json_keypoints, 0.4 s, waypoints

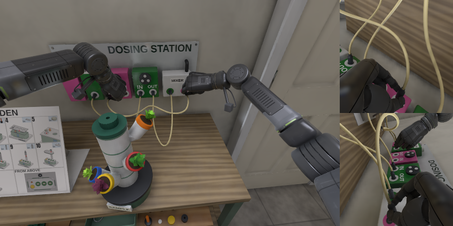R 702 -72 212, 66 29 -69, -14 95 27, 1, tips 16 34 124, 17 57 125, 7 45 63, -10 43 56, -22 42 51. L 671 249 210, 59 52 -62, -6 79 61, 2, tips 15 -36 124, 16 -59 126, 6 -46 62, -11 -43 56, -22 -41 51. Base. Head 0 33. Camera 125 0 548, 79 0 -61, 0 -100 0
{"right": {"points": [623.4, -107.4, 294.9, 703.8, -82.3, 208.8, 700.8, -61.9, 214.6], "thumb": [16.1, 34.5, 124.1], "index": [16.7, 57.1, 125.2], "middle": [6.6, 44.9, 63.2], "ring": [-9.9, 42.8, 56.0], "little": [-21.8, 41.9, 50.8]}, "left": {"points": [600.0, 185.8, 284.3, 670.0, 257.3, 217.1, 671.3, 240.1, 203.7], "thumb": [14.6, -35.7, 124.3], "index": [15.6, -59.5, 125.6], "middle": [6.5, -45.5, 62.1], "ring": [-10.5, -43.2, 55.8], "little": [-21.9, -41.4, 51.0]}, "base": [0.0, 0.0, 0.000], "head": [0.000, 0.577]}

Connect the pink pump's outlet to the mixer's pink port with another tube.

{"right": {"points": [634.5, -106.1, 281.3, 713.9, -80.4, 194.5, 711.2, -61.3, 200.0], "thumb": [19.1, 61.5, 112.1], "index": [20.8, 31.1, 112.2], "middle": [6.6, 44.3, 63.8], "ring": [-10.0, 43.0, 55.9], "little": [-21.2, 41.5, 51.1]}, "left": {"points": [611.2, 186.6, 270.7, 680.6, 257.3, 202.3, 681.6, 241.5, 190.0], "thumb": [15.2, -47.7, 120.3], "index": [18.5, -44.8, 120.7], "middle": [6.5, -45.6, 62.2], "ring": [-10.3, -42.7, 55.9], "little": [-21.1, -40.5, 51.8]}, "base": [0.0, 0.1, 0.000]}
